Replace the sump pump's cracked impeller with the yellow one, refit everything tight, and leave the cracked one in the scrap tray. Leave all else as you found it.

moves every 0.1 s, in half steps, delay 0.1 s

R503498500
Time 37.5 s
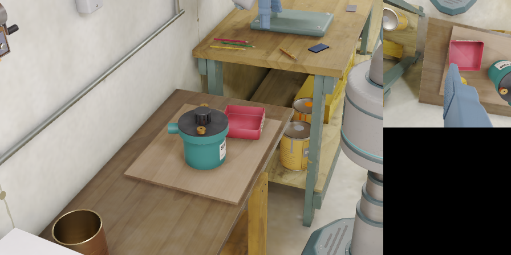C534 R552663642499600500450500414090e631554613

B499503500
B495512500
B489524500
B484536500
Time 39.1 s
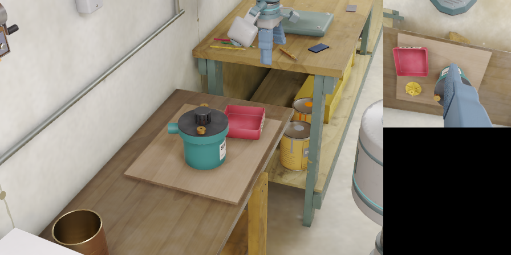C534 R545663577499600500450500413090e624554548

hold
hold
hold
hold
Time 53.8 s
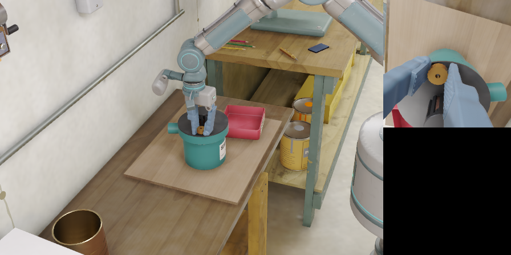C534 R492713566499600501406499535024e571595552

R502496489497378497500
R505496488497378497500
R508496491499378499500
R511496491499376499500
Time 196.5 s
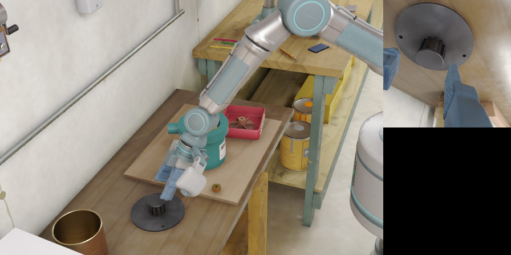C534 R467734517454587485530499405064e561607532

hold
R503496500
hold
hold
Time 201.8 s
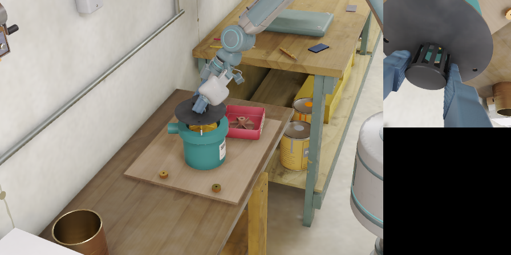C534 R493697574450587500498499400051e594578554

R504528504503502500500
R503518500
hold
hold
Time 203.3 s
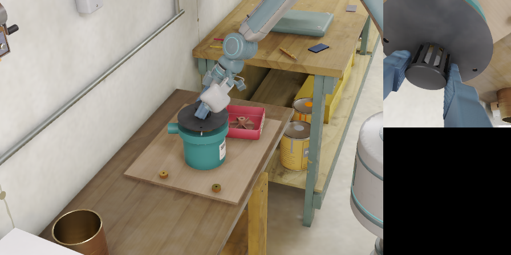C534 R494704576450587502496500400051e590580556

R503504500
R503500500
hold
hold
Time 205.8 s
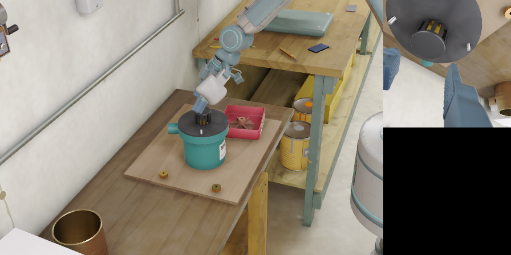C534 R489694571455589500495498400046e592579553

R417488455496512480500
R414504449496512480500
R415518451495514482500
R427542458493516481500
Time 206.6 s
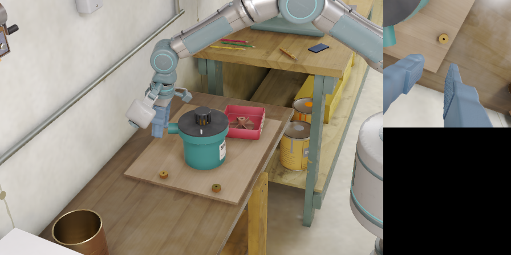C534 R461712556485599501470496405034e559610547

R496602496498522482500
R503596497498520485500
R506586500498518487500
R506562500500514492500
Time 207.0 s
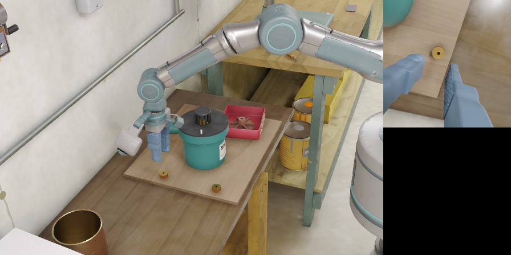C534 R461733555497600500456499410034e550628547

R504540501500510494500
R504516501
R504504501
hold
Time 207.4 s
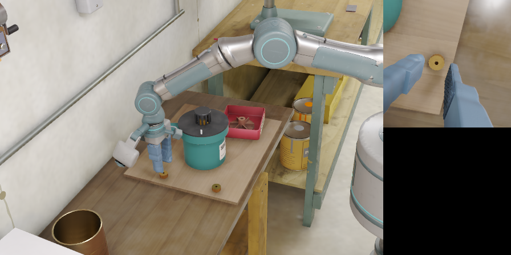C534 R461738555500600500452500412034e548634547

hold
R503512503
R502528504
R504540504
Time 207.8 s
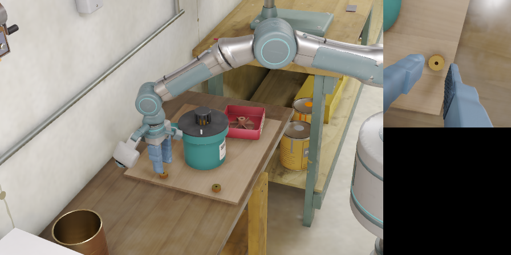C534 R461740555500600500452500412034e547634548

R503538503
R504528501
R504518504499500501466
hold
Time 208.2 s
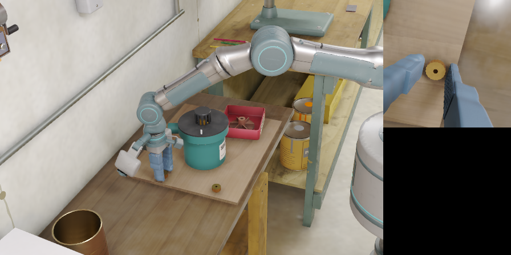C534 R461748556500600500452500412034e546640548

R504500504
hold
hold
hold
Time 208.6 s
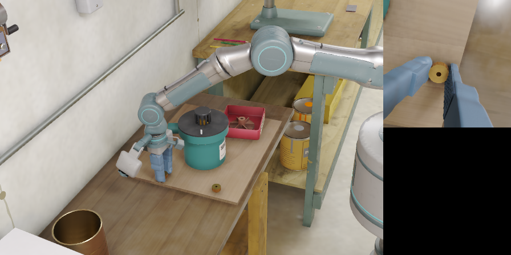C534 R461749556500600500452500412023e546640549

R504484501
R504470501500498500500
R503454500500488500500
R503444500500474500500
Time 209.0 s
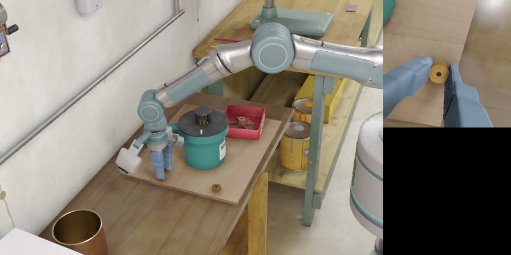C534 R461745556500600500453500412023e547637548

R503426500500454500500
R504412501500436500500
R506400503499420499500
R509396508499410499500
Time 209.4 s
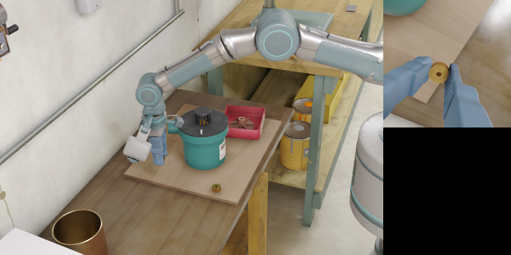C534 R462727556499600500497500400023e550626548

R515400516499404499500
R522410523500404500500
R530422530501404499500
R536430538501404499500
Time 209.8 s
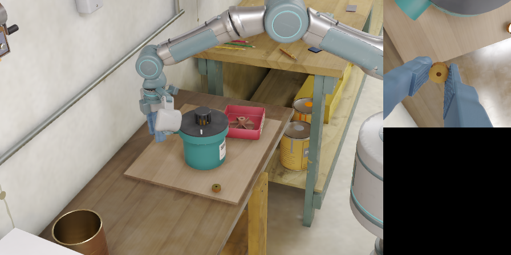C534 R465709560499600500561500421023e556615550

R542442546499404499500
R548452554499404499500
R556464564500404500500
R563472570501404499500
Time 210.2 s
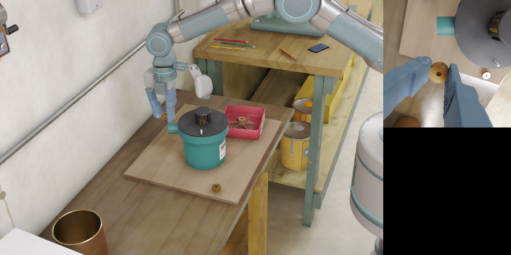C534 R473700570499600499595500470023e562607553

R569482576501404499500
R571490580500406500500
R571496580500410500500
R571498577500414500500
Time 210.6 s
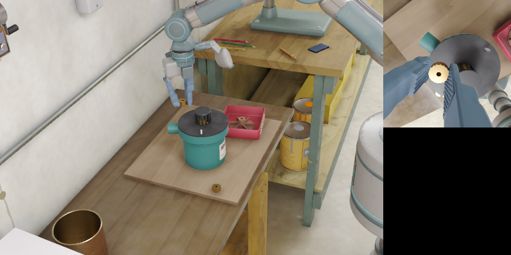C534 R488697588499600499590501544023e573595562

R562498566501426499500
R550496555501440499500
R535496539501458499500
R524496524500472500500
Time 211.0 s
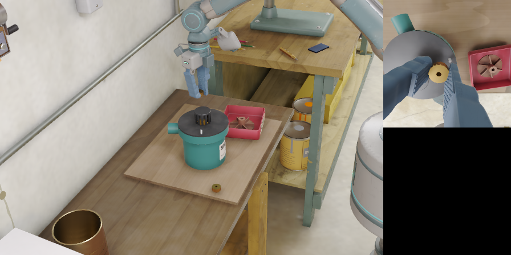C534 R498697599500600500564500577023e578592566

R512498511501486501500
R506498503
hold
hold
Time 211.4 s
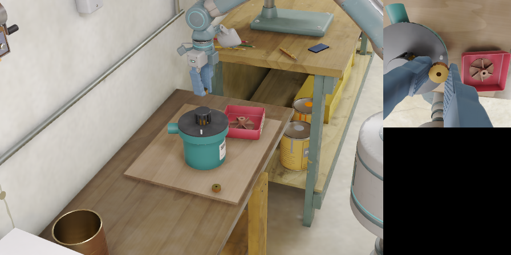C534 R500698601500600500557500582023e579591567

R501510499
R501526499
R501540499
R501542499
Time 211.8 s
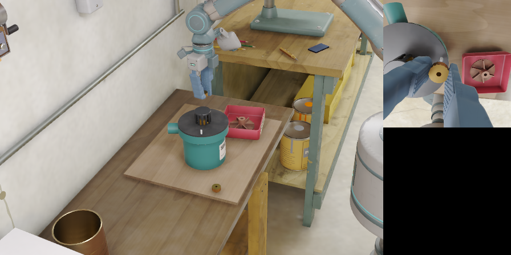C534 R500703601500600500557500582023e578593568

R503532500
R503520500
R503512500
R503510500
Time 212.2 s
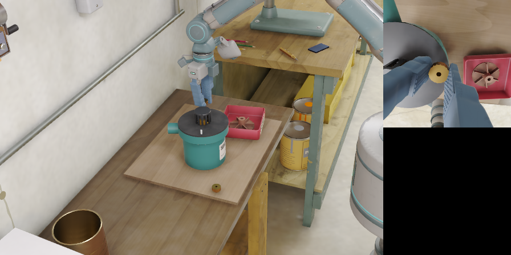C534 R500708601500600500557500582023e576595568

R503510500
R500508500
R500504500
hold
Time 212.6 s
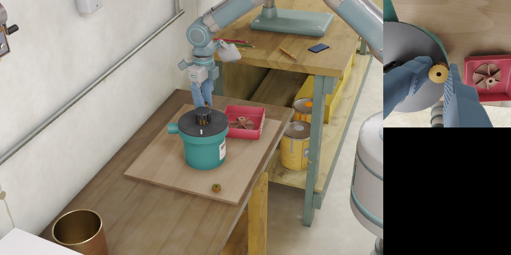C534 R500710601500600500557500582023e575596569

hold
R503502500
R503506500
R503508500
R504506498500504500500
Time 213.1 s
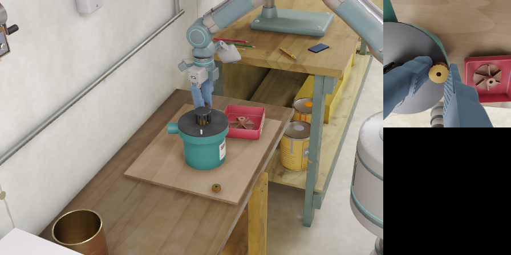C534 R500712601500600500557500582023e575596569

R504504496500528500500
R505504494500560500500
R507504490500592500500
R505504488500612500500
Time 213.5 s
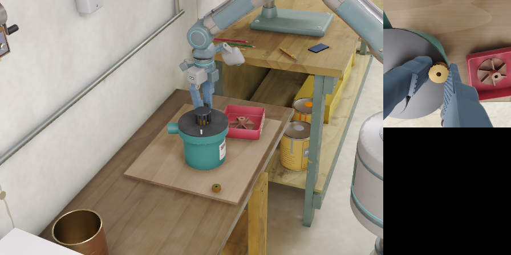C534 R500712601500600501572500569023e575596569

R504504487500622500500
R501504487500624500500
R498504487500624500500
R495504488500622500500
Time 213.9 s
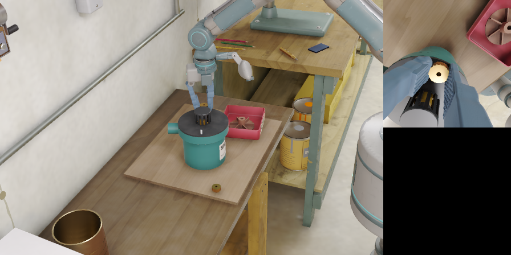C534 R501712598500600500600500493023e575596568

R492504490501624499500
R490504491501624499500
R488504495501624499500
R487504496500622500500
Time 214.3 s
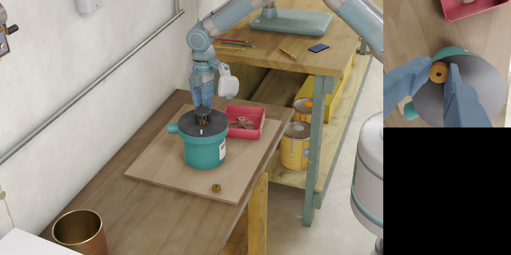C534 R499712596500600500557500418023e574596567

R487504499500622500500
R487504502503624500500
R489504506503624500500
R490504508501624501500
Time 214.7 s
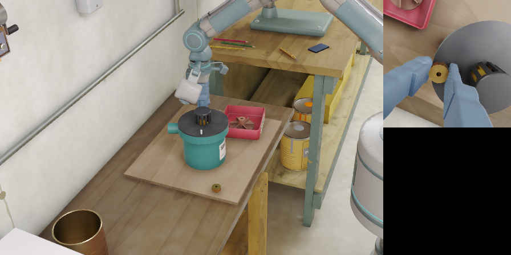C534 R497712596500600500473500404023e573598567

R493504510501624501500
R495504512503624500500
R499504513503622500500
R501504514503622500500
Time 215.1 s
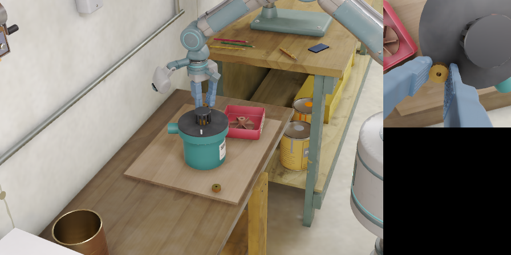C534 R495712598500600499405499470023e572599569

R505504512503624497500
R508504512503624497500
R509504511503624497500
R512504508503624497500
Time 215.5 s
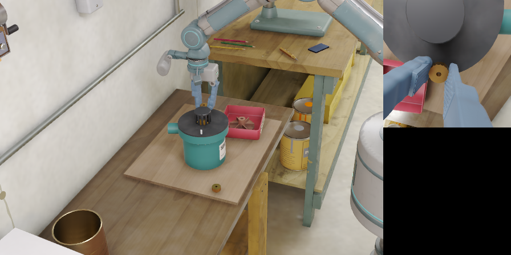C534 R495712601499600499416499554023e572599570

R513504506501624496500
R514504502501622496500
R513504501501604496500
R510504498500582497500
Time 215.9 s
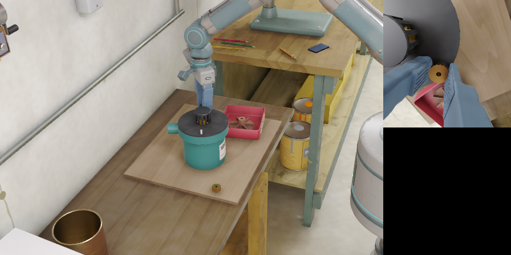C534 R497712602498600500478500597023e573598570

R507504498500548497500
hold
hold
hold
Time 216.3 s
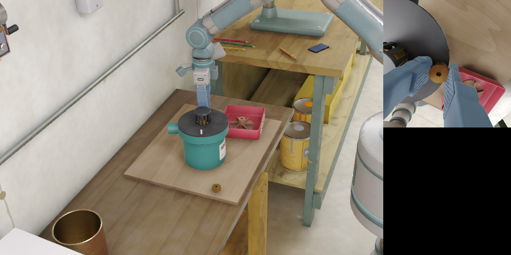C534 R498712602499600500516500599023e574597570

R500502503500500497510
R500500506500500497507
hold
R499500504499496499500
R499496499500472500500
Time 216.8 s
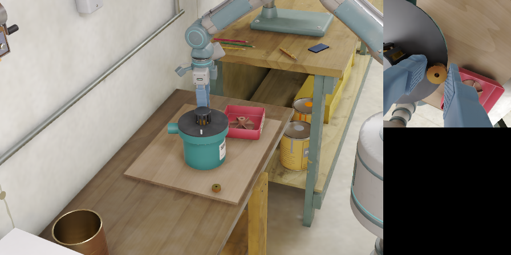C534 R498713602500600500516500599030e573598570

R496496499500442500500
R491496498500412500500
R488498495500392500500
R488498492499382501500
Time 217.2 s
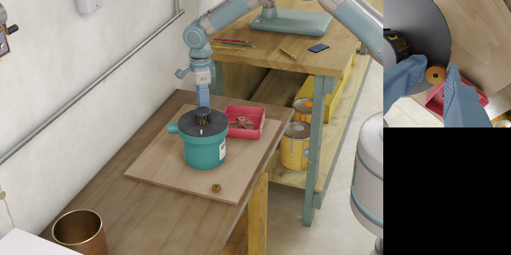C534 R497712602500600500479500598030e572599570

R491498489499380501500
R494498489499382501500
R496496486500382500500
R498496485500382500500
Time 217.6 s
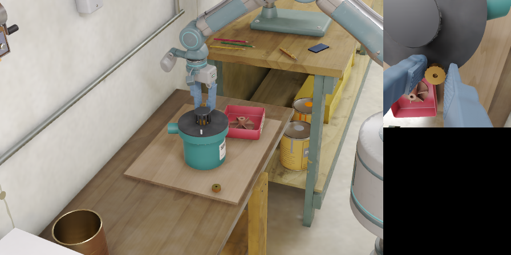C534 R494713600500600500412500548030e571600569

R501496484499380501500
R506498484497380500500
R511496485497380500500
R512496487497382500500
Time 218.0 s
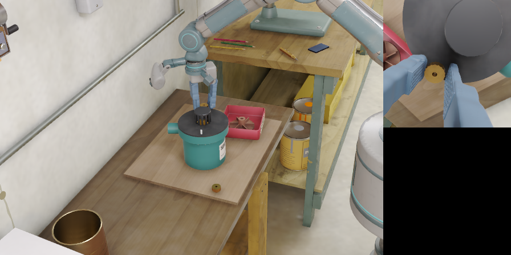C534 R494713597500600500411500455030e571599567

R514496491499382501500
R515498492500382500500
R517498496500380500500
R518498498499380499500
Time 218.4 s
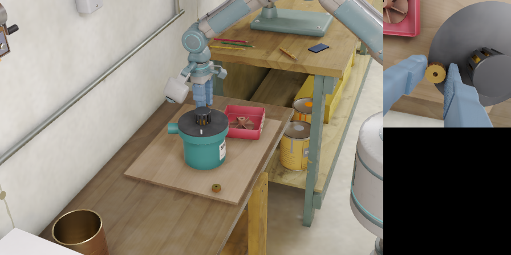C534 R496712595500600500475500403030e573597566

R520498502499382499500
R517498505499382499500
R516498509499380499500
R512496511499380501500
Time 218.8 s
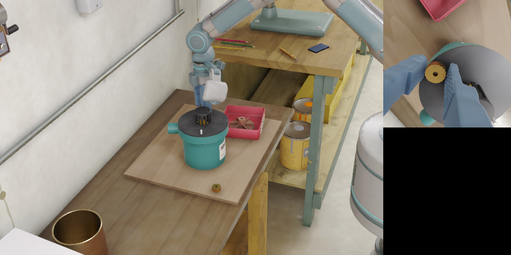C534 R499712595500600500548500412030e574596566

R511496512499384501500
R506496511500400500500
R503498511501422499470
R500498506500456500500
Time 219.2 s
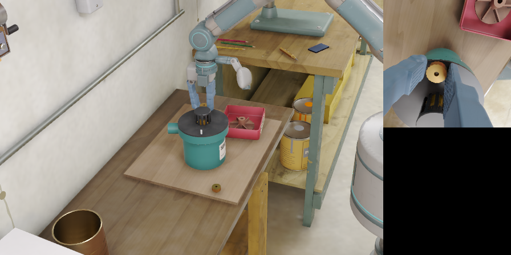C534 R501712598499600500597500475030e575595568

R499498501500484500500
hold
R500496500500506500500
R500498497500530500500
